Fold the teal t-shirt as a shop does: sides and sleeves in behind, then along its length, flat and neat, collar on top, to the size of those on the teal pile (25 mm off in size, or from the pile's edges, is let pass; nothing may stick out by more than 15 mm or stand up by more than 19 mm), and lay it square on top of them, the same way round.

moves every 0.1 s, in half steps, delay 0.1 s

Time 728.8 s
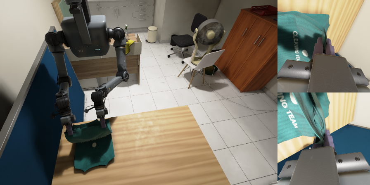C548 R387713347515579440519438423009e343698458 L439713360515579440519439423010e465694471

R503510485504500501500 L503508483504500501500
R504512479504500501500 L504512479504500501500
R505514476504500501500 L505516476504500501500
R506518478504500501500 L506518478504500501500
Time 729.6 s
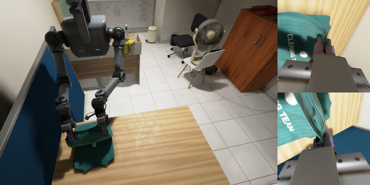C548 R389720339513583445519444420009e346693451 L441720351514583445519444420010e459690467

R505522485504500501500 L503526487504500501500
R502524489504500501500 L503524487504500501500
R503518493504500501500 L502518491
R501510496 L501510496502500502500
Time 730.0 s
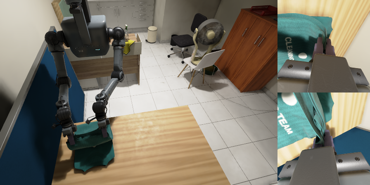C548 R389725336513585448520447418009e348690448 L442725348513584448520446418010e456688464

R502506498 L502506500
L500502500
hold
hold
hold
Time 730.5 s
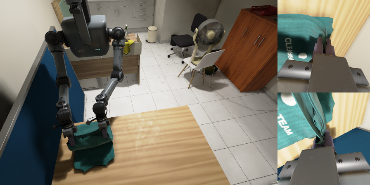C548 R390726335512585449520447417009e348689447 L442726348512585449520447418010e455687463

hold
R500498500
Re502506500 Le504506499
Re502512500 L500498500e506512499
Re502516500 Le504516497
Re502518498 Le502518498
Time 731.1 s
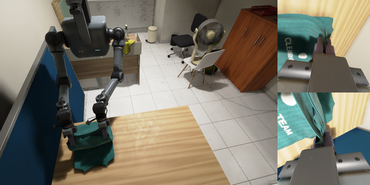C548 R390726335512585449520447417009e349691447 L442726348512585449520447417010e456689463

Re502522498 Le504522497
Re503526495 Le503524495
R500498500e503528495 Le503526493
Re503530495 Le505528493
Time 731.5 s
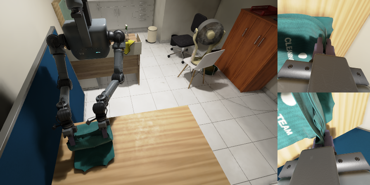C548 R390726335512585449520447418009e349696446 L442726348512585449520447418010e456693463

Re505530493 Le505530493
Re505532493 Le504532491
R500498500e507532493 Le504532491
Re507532493 Le504530489
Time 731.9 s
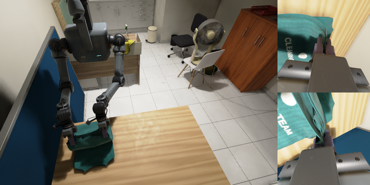C548 R390726335512585449520447417009e350703445 L442726348512585449520447418010e457700461

Re506530491 Le502530489
Re506530491 Le502530489
R500500500e506530491 Le504528489
Re506528491 Le504528489
